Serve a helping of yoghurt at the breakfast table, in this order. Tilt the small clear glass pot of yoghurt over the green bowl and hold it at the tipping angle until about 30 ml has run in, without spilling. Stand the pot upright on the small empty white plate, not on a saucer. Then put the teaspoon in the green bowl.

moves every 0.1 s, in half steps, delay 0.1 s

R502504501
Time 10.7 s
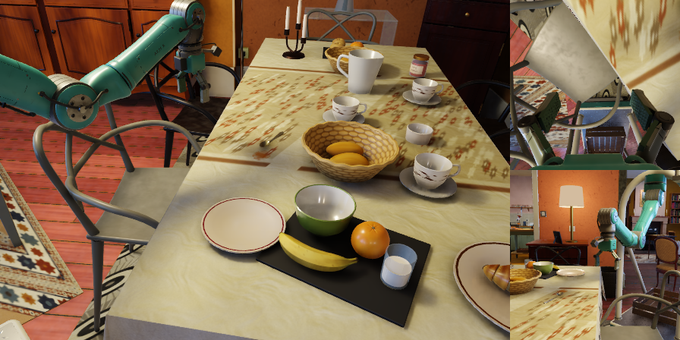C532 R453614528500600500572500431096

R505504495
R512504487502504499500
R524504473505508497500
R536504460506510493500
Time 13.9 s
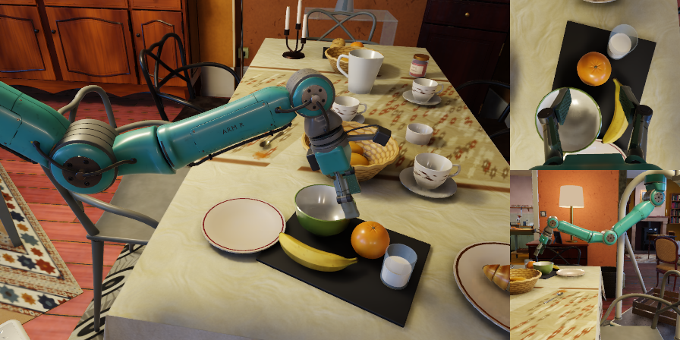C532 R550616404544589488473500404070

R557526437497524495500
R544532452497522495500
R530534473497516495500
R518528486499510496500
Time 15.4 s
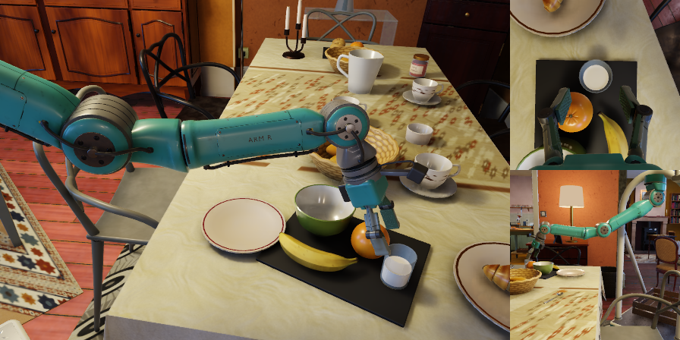C532 R562624390544587477454500411070

hold
hold
R507510498501500498500
R512518493499498498500
R520528489499496498500
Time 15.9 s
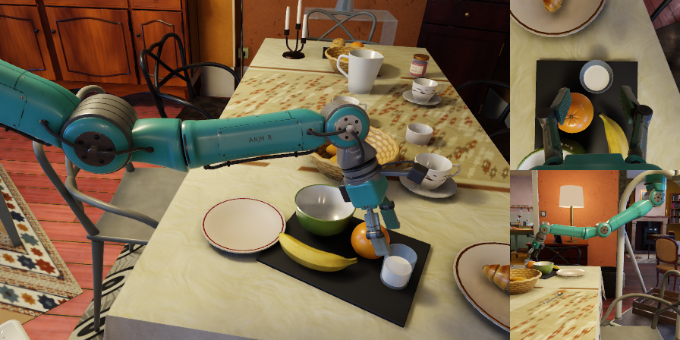C532 R563624390544587477454500411070

R525534486499496496500
R525536486499496498500
R524532490
R519528493
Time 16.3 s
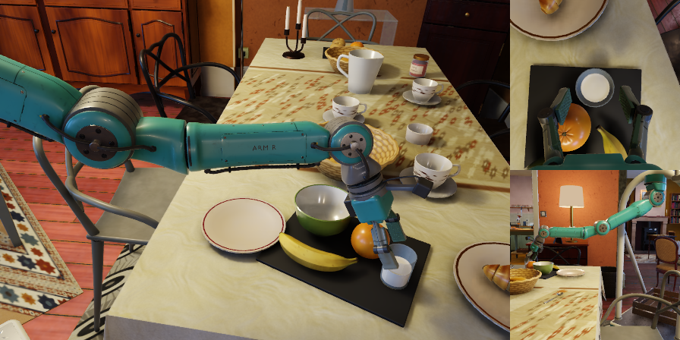C532 R567630387547585477456500410070

R514522496501500498500
hold
R506510500
hold
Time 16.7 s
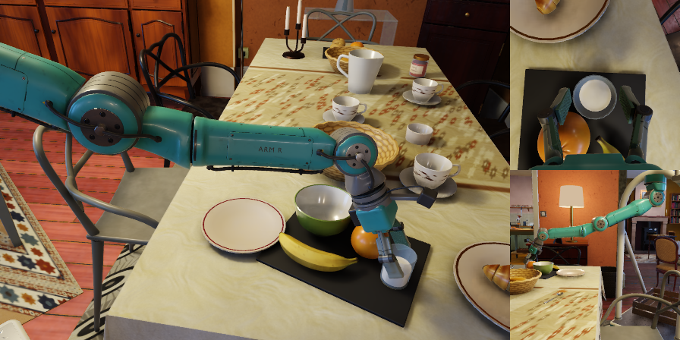C532 R569634386548585477457500410070

hold
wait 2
R506506500
hold
hold
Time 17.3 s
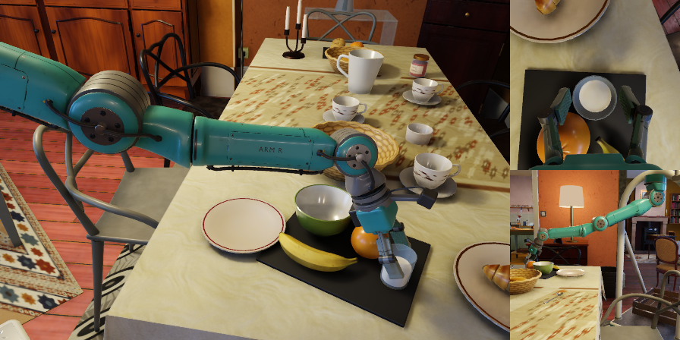C532 R569634386548585477457500410070

R506506500
hold
hold
R506506502499500502460
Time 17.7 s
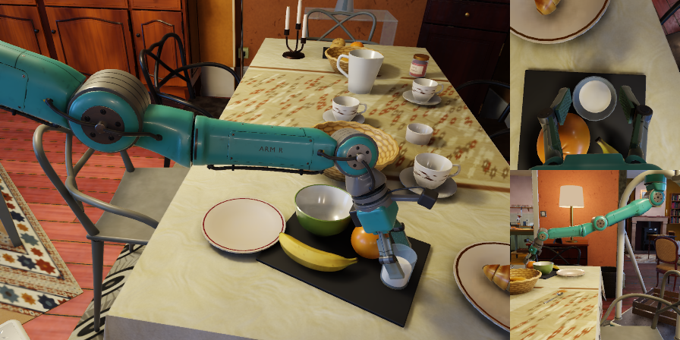C532 R569634386548585477457500410070

R506506502499500502460
R506504500500500500460
hold
hold
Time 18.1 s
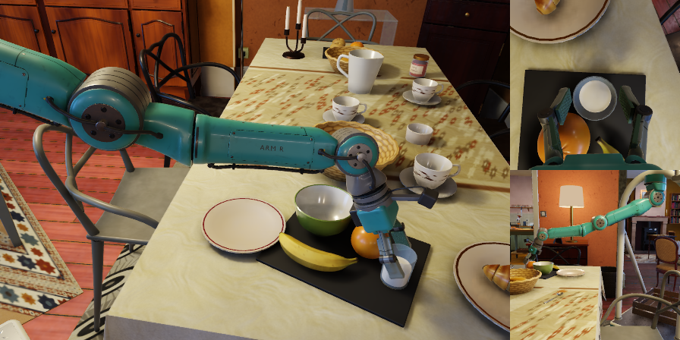C532 R569634386547585477457500410059

R506506502500500500460
R506506502500500500490
R506506500500500500490
R506506500500500500490
hold
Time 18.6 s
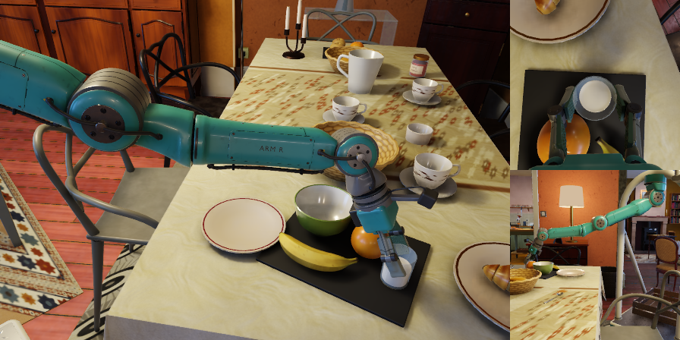C532 R569634386548585477457500410053

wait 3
R506496502
R504484501
R503464503
R503446505500502500500
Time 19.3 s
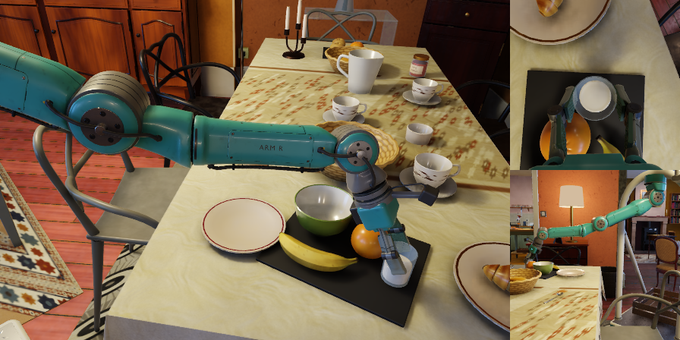C532 R569632386548585477457500410053

R502424509502502501500
R496412513503504503500
R486414529507506504500
R474428549511510505500
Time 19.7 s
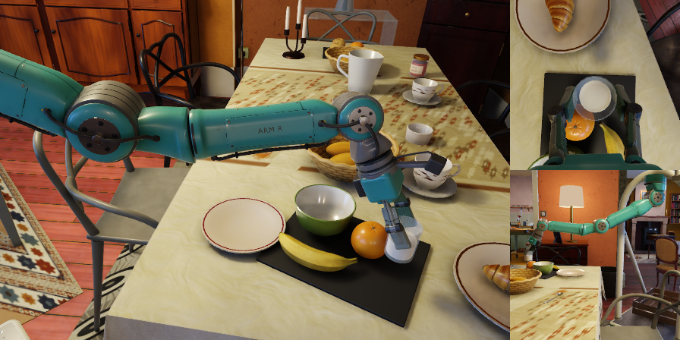C532 R568613388546586478455502411053

R460460568517512507500
R453488580520514510500
R449510585522516510500
R449518587523516508500
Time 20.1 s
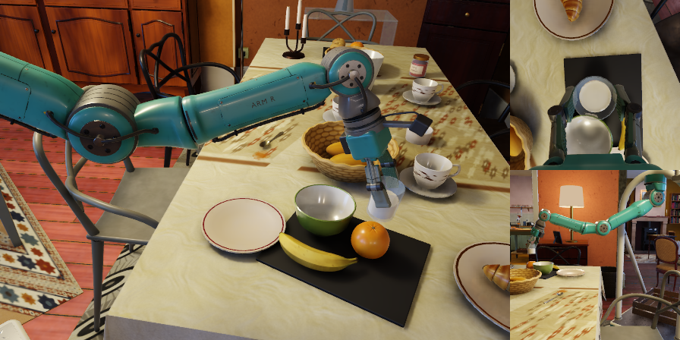C532 R559604401541590484448509415053

R449522585523516506500
R452522582523516506500
R459520574521512506500
R467518559517510505500
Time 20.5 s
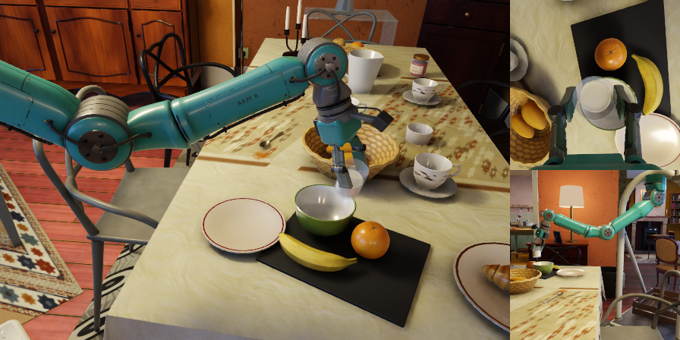C532 R548607419536593495437520425053

R477516539512508503500
R487510523508504502500
R497506512504502501500
R501504504
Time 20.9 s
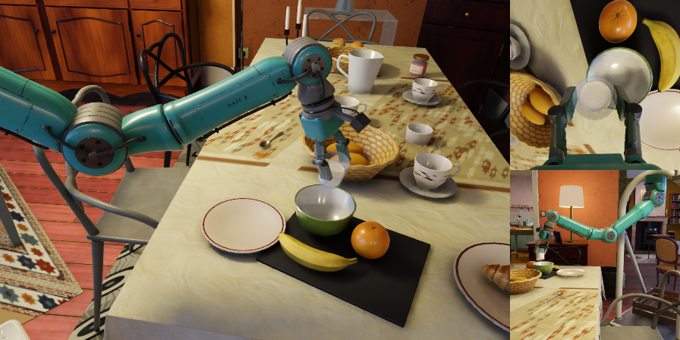C532 R542609428534594502433526431053

hold
hold
hold
hold
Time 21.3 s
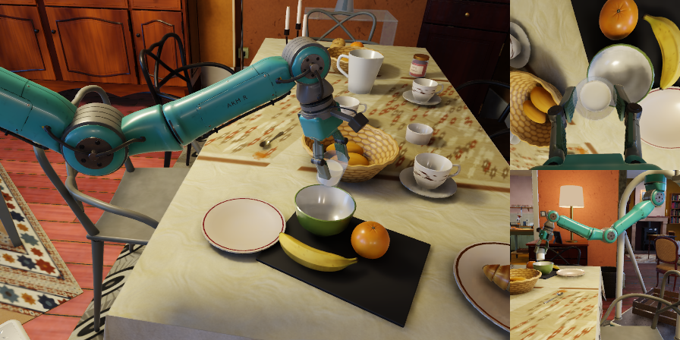C532 R542609429534594502432526431053

hold
R502502499
hold
hold
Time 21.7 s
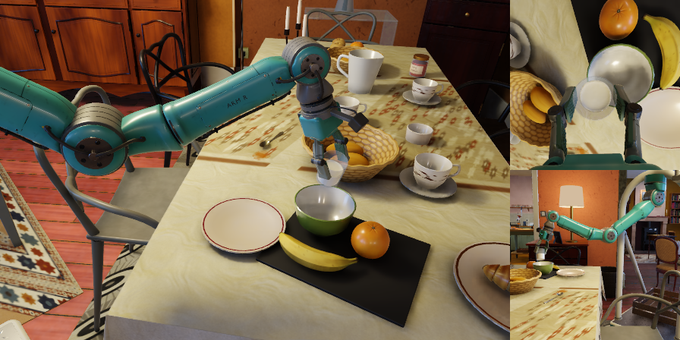C532 R542609429534594502432526431053

hold
R502506501504500501500
R502506501508500500500
R502506501516502502500
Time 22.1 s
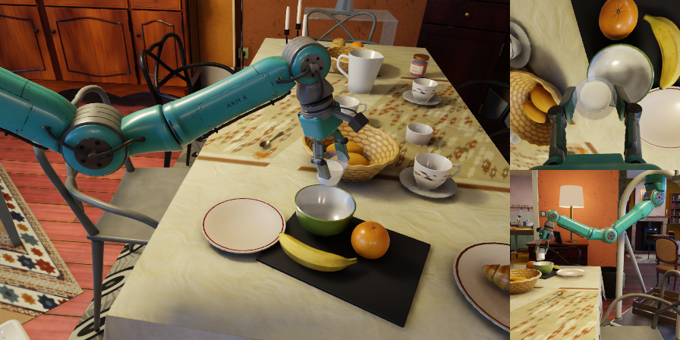C532 R541609429534594503432526431053

R499506502522502504500
R498508501528504504500
R497510503534504503500
R498512501536504504500
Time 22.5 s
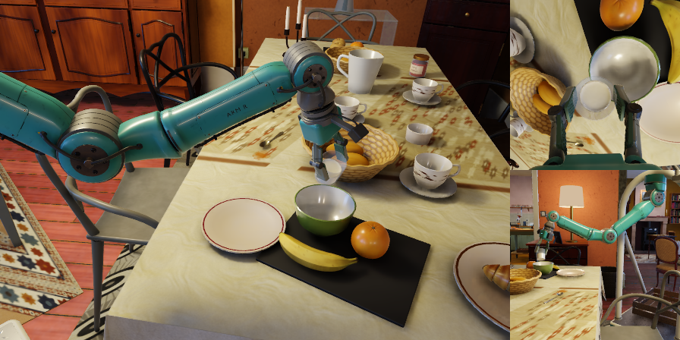C532 R541610429532593517430535437053

R498512499536504506500
R498510499536504504500
R498510499538504504500
R497512497538504504500
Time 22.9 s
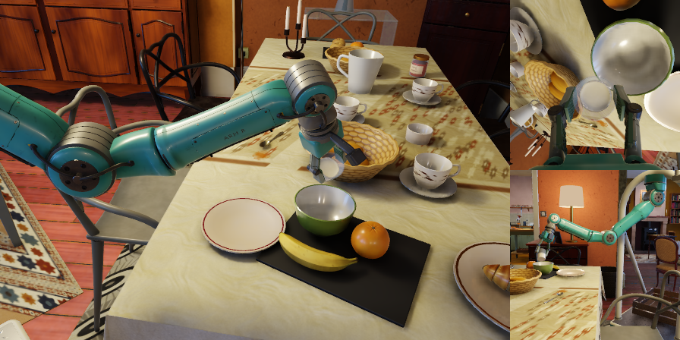C532 R539612430530585543427550453053

R499510498537504502500
R499510498537504502500
R502506494537502502500
R502504492537502502500
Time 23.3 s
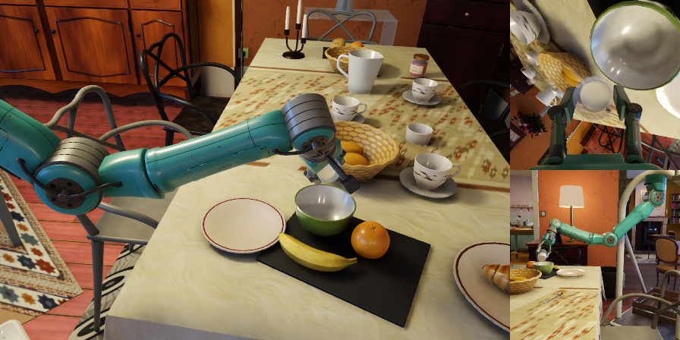C532 R539613429530573562425558469053

R502504492539502502500
R502502492539502502500
R505500491537502502500
R505502491537502502500
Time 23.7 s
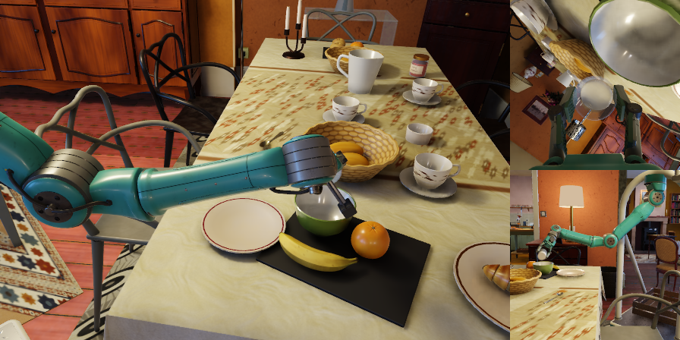C532 R539612427530553579424563487053

R503504488537502502500
R503504490537502500500
R503506490535502499500
R503506490531502500500
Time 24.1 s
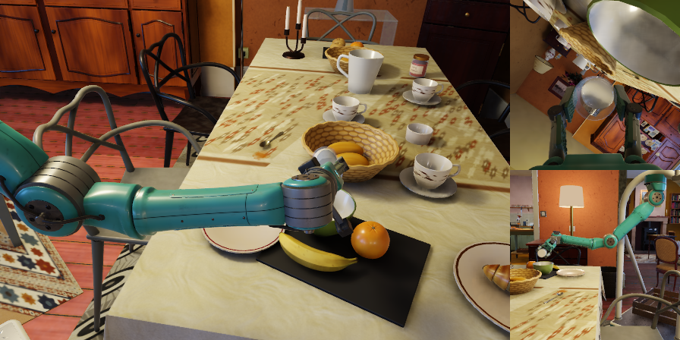C532 R539612426531529590423564506053

R504506493525502501500
R503506497516500500500
R503504497510500501500
R504504499506500502500
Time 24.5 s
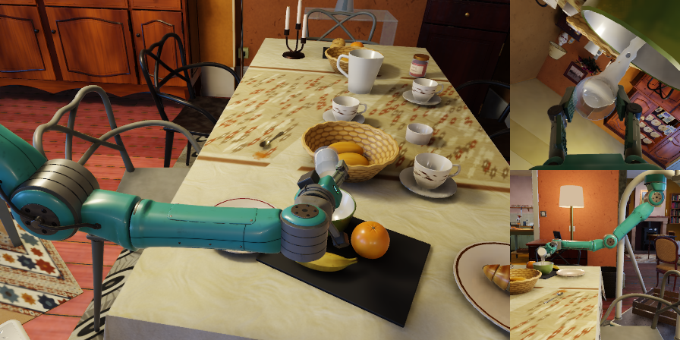C532 R539612424532511594423561519053

hold
hold
R502504499
hold
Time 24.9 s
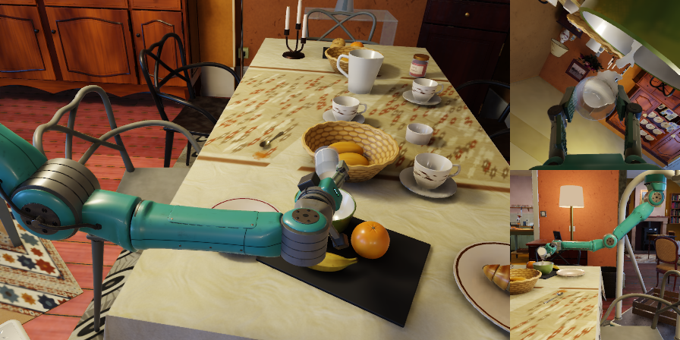C532 R539612424532510594423560520053

hold
hold
hold
hold
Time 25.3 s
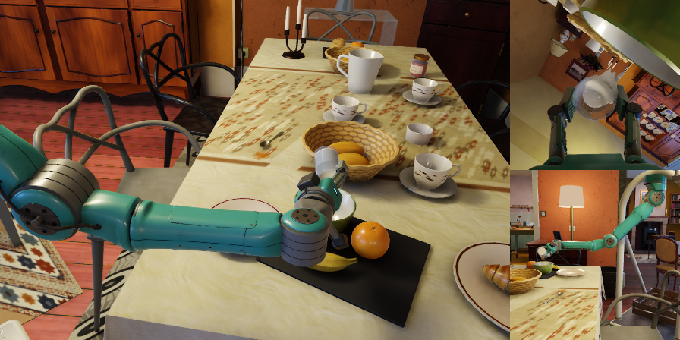C532 R539612424532510594423560520053

hold
hold
hold
hold
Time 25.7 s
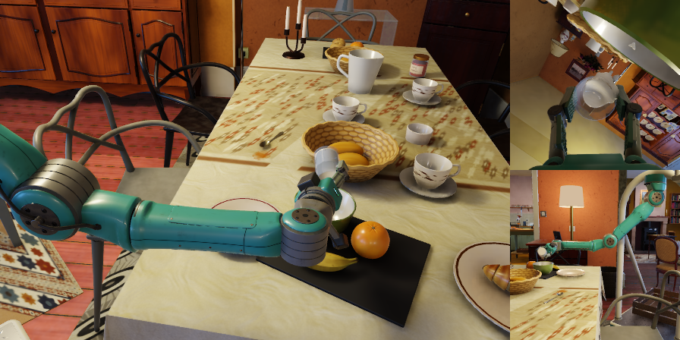C532 R539612424532510594423560520053

hold
hold
R504504501498500499500
R503504503492500500500
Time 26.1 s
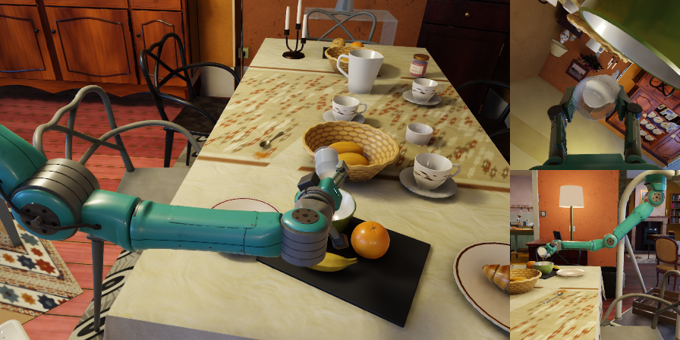C532 R539612424532510594423560520053

R503504505484498500500
R502502507479498500500
R504500509471498500500
R503502511465498499500
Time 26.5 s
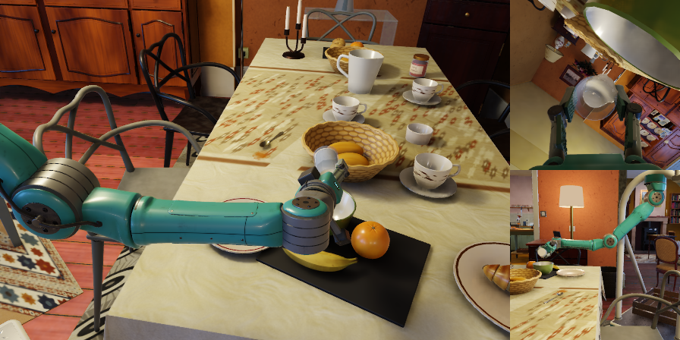C532 R539612425531520593423563513053

R503502511463498498500
R501504511463496500500
R502504509463496500500
R503502511463498498500
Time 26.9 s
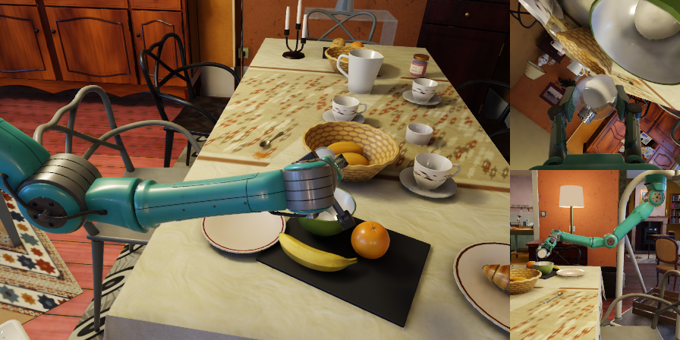C532 R538612427530547583424564491053

R504502509463498498500
R502504509463496498500
R498506508463496498500
R494506507463496498500
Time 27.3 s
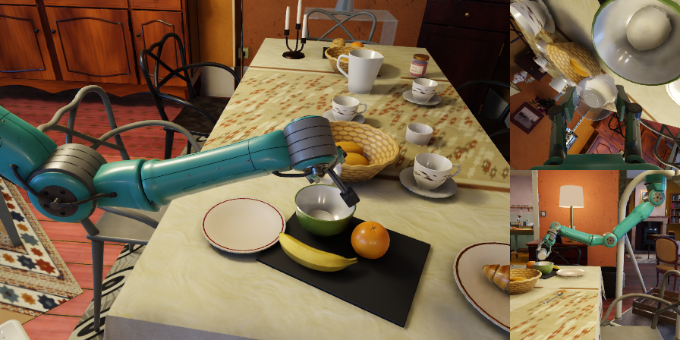C532 R538612429529568567425560472053

R486504504464494496500
R477502502464492496500
R465502499466490497500
R457502498466488497500
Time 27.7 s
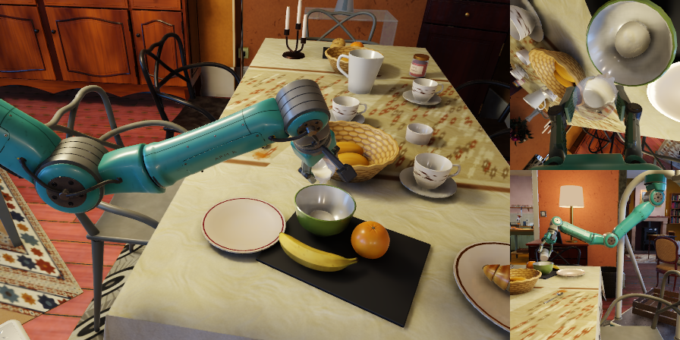C532 R535611430529581550428553455053

R452502495466486495500
R448500494466486495500
R446502491466486495500
R446504493465484492500
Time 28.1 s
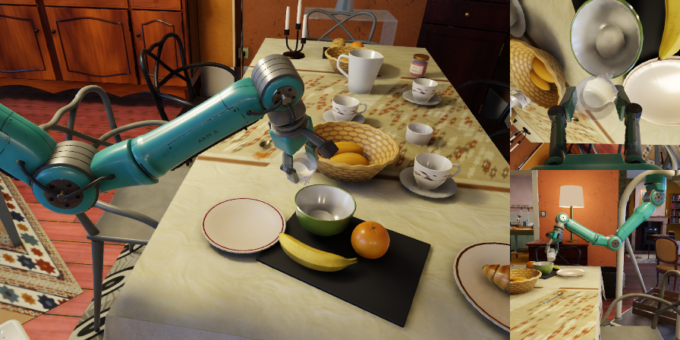C532 R522610428529591528436540434053

R446506491467484493500
R446510491467486493500
R449512490467486491500
R449516490466486488500
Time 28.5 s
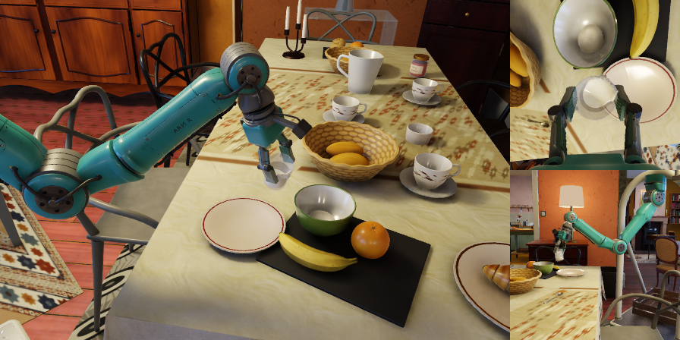C532 R512611427533594510445528421053

R449522490468486489500
R451528489468486487500
R460548489470488488500
R469566491474492489500
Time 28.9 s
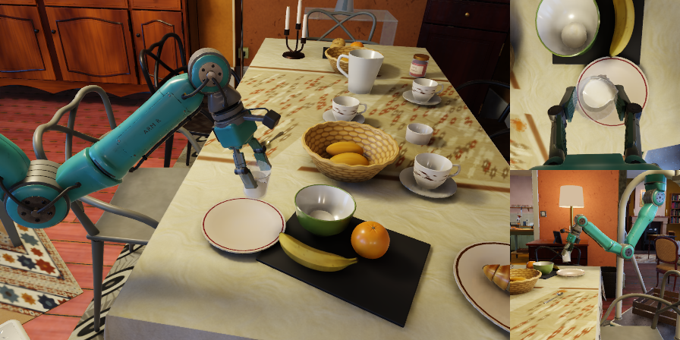C532 R500614424541591491456512411053

R483572495482494491500
R494566498487498494500
R500552500
R500536500498500499500
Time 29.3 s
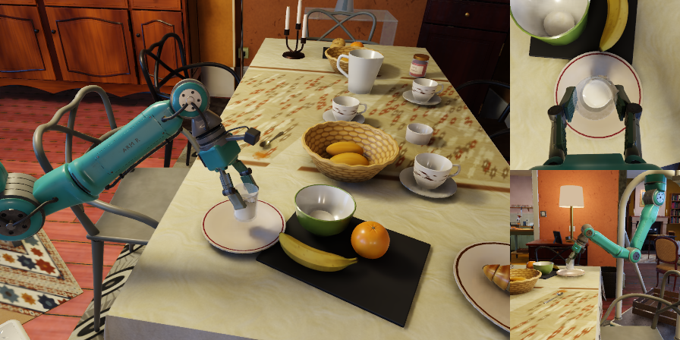C532 R495628423548585480460501408053

R501528498
R502522501
R504514501
hold
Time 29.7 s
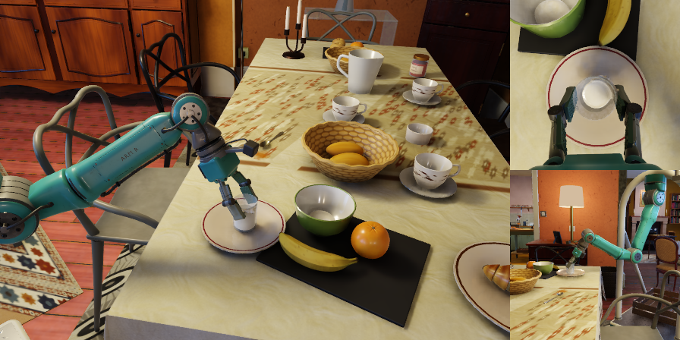C532 R495634423548585479460500408053

hold
hold
R502506499500500500531
hold
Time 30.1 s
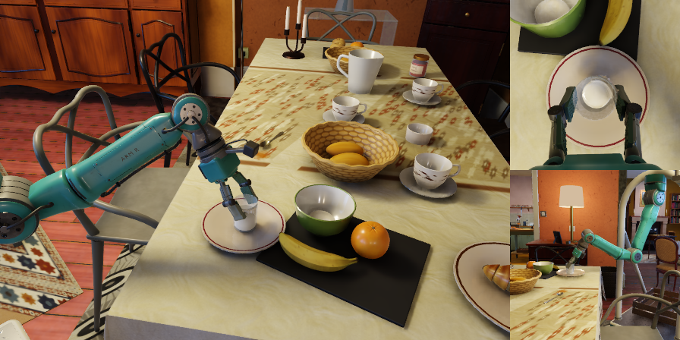C532 R495634423548585479460500408053

hold
hold
hold
R502504501
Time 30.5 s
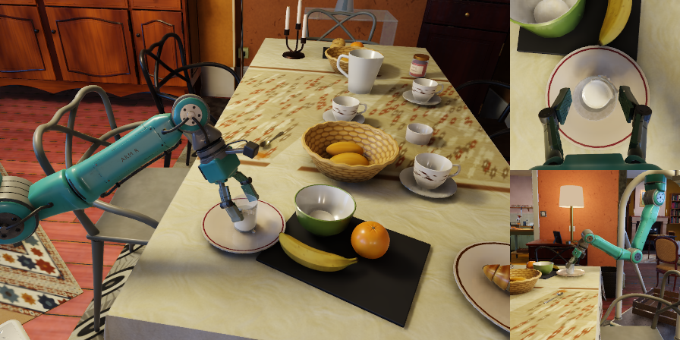C532 R495634423548585479460500408077

hold
hold
hold
hold
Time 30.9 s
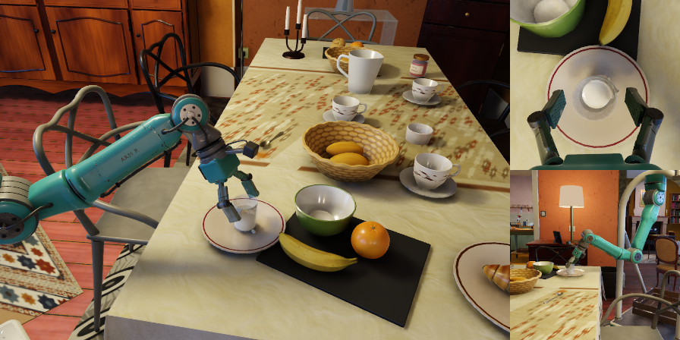C532 R495634423549585479460500408084

R502504501
hold
hold
R500494500500498500500
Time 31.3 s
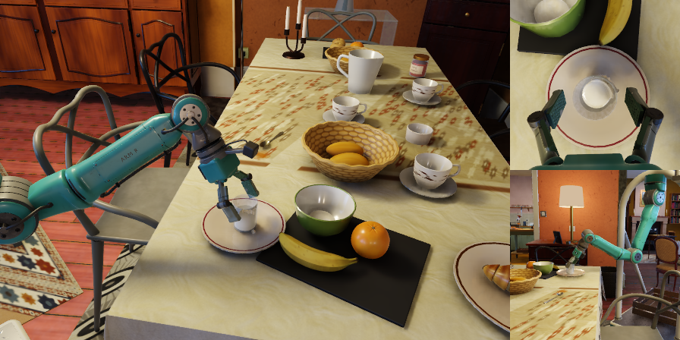C532 R495634423549585479460500408084

R499480502
R497460503500496500500
R494442507499492502500
R494422515499488502500
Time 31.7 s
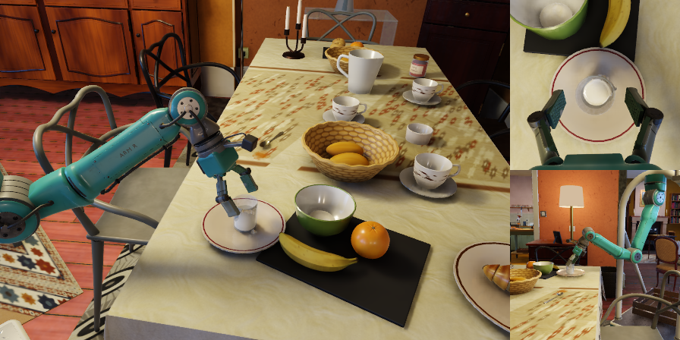C532 R494629423549585480462500407084

R497418526500484500500
R506448554500476500500
R513486578499468502460
R518508590499466502460
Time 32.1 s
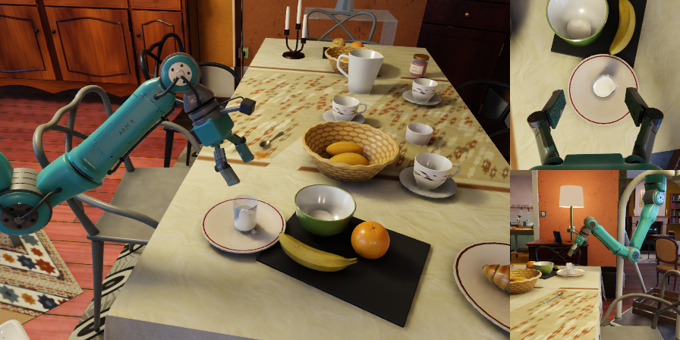C532 R493613430551585487475500403084

R520516593500466500460
R522518593501466498500
R522520593502464501460
R520520593502464501466
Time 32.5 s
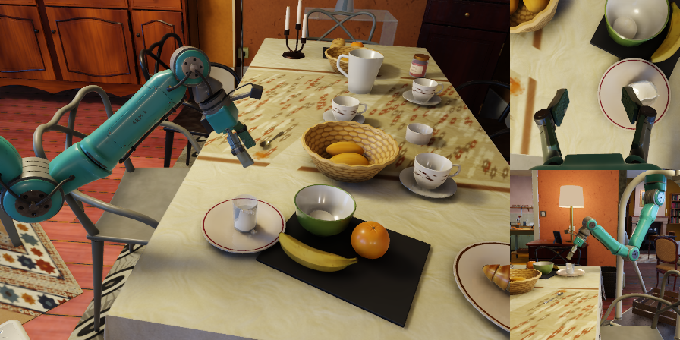C532 R497615450553585499500499400067

R520518593502464501500
R520518593502466501500
R520518593502466499500
R520520593501464498500
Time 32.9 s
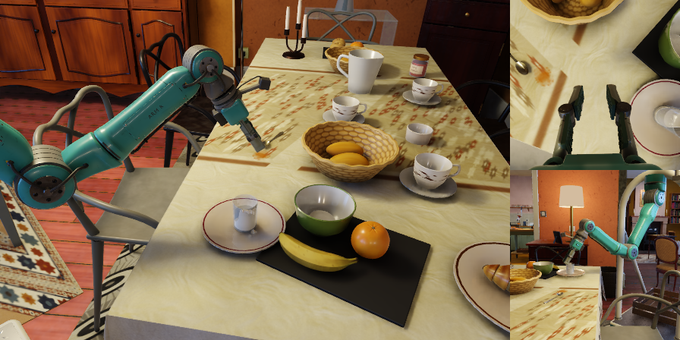C532 R501618470551585513526500403034

R519520595500464500500
R519518595502466501500
R520518593502466501500
R520520593502464501500
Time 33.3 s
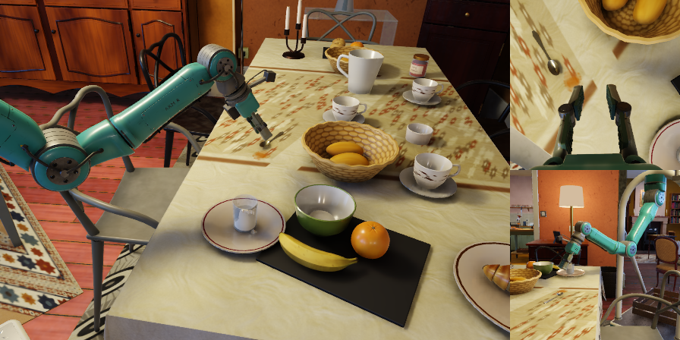C532 R505621490546585526550500413034

R520520591502464501500
R519524588502466501500
R518528584502466499500
R515534566501470498500
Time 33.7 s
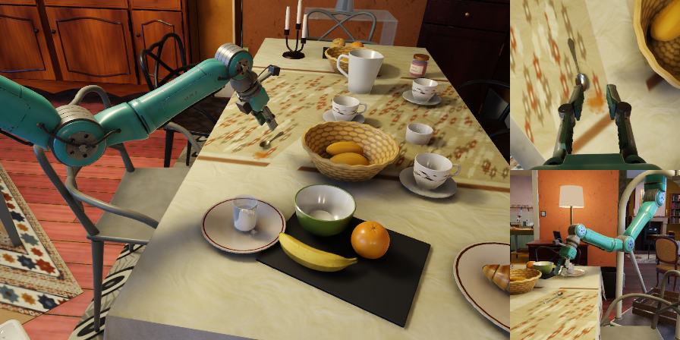C532 R509624510537585537571500429034

R514536547500476500500
R511534528502484501500
R507528512502490501500
hold
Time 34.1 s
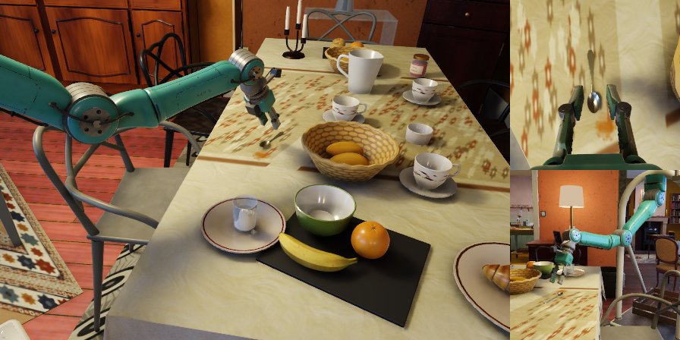C532 R511631522530585543582500443034

hold
hold
R502506501
hold
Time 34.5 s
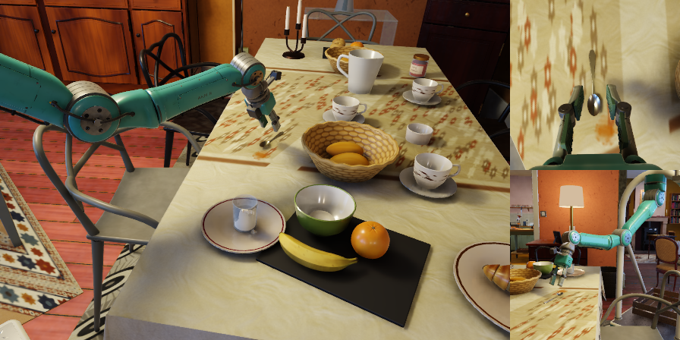C532 R511632522529585544583500445034

R504508501
hold
hold
hold
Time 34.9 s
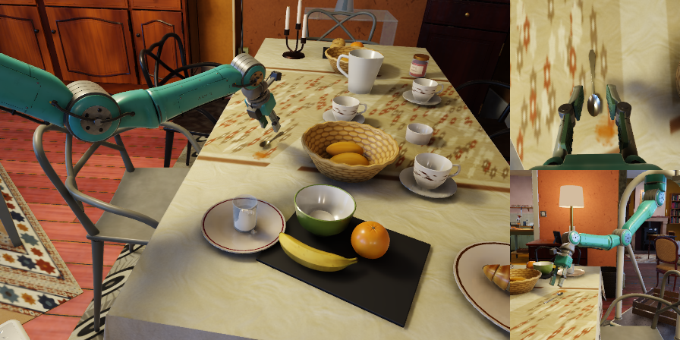C532 R511633522529585544583500445034

hold
hold
hold
hold
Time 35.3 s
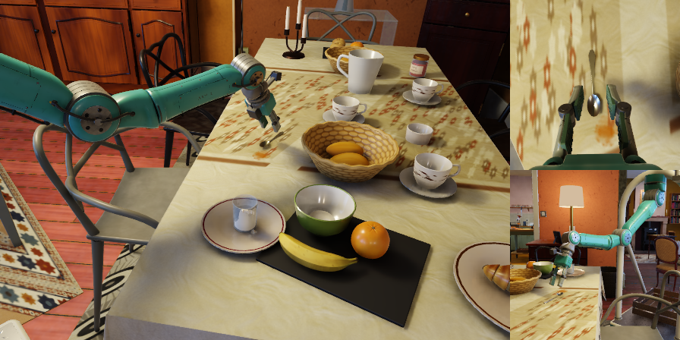C532 R511633522529585544583500445034

hold
R503512505
R505522512
R511536520
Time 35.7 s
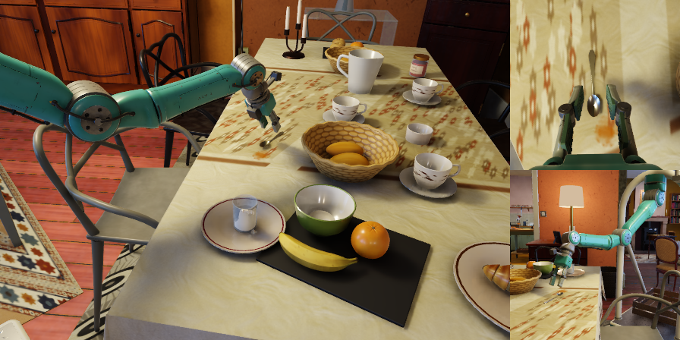C532 R511633522529585544583500445034

R513546527
R510544524
R508532517
R509526511
